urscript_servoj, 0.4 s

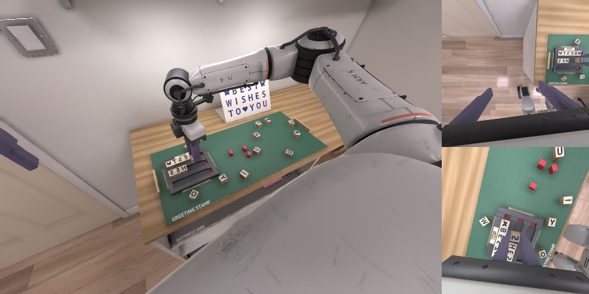R joints 100 37 -106 100 -84 80 151, 466 -163 78, 0 -1 -100, -100 -1 0, 25. L joints 124 41 -98 94 -63 102 -125, 440 200 297, 0 0 -100, 0 -100 0, 128. Torso joints 325. Base. Camera 135 -46 493, 55 -39 -74, -58 -82 0
servoj([1.7508, 0.6374, -1.8459, 1.7400, -1.4581, 1.3915, 2.6348]) # right
rq_move(205) # right
servoj([2.1557, 0.7083, -1.7054, 1.6490, -1.1074, 1.7838, -2.1810]) # left
rq_move(0) # left
set_torso([0.325])
set_base([0.000, 0.000, 0.0000])

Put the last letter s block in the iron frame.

servoj([1.7336, 0.5866, -1.8442, 1.7313, -1.4609, 1.3704, 2.8347]) # right
rq_move(213) # right
set_base([0.000, 0.000, -0.0002])
